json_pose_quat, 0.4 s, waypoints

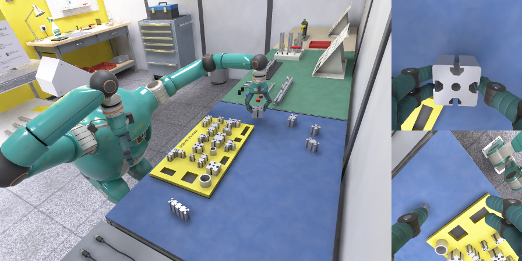R 357 -218 211, 0 1 -100, -79 62 0, 67, tips 0 -43 146, 12 41 147, -12 41 147. L 572 431 75, 0 1 -100, 93 37 0, 45, tips 0 30 145, 12 -31 146, -12 -31 146. Base. Camera 882 -592 655, -47 69 -55, 86 50 -11
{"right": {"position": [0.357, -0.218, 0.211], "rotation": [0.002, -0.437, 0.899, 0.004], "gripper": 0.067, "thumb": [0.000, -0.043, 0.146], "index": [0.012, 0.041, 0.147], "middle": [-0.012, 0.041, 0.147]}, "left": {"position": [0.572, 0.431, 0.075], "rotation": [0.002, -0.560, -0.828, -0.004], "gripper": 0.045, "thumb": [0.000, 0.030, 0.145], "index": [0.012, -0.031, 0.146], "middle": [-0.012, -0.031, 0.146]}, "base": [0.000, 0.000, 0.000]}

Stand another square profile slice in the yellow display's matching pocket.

{"right": {"gripper": 0.068, "index": [0.012, 0.042, 0.147]}, "left": {"position": [0.550, 0.325, 0.105], "rotation": [0.001, -0.717, -0.697, 0.000], "gripper": 0.030, "thumb": [0.000, 0.015, 0.141], "index": [0.012, -0.019, 0.144], "middle": [-0.012, -0.018, 0.144]}}
